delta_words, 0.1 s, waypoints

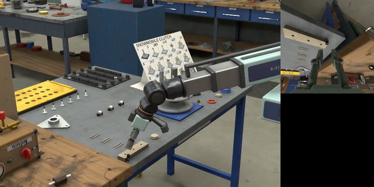R -53 712 1311, -41 91 7, -16 0 -99, 26. Base. Camera 795, -1 36 93, 100 2 0

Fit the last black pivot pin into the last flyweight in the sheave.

R right 1 down 18 away 1 tipaway 0 B500500500
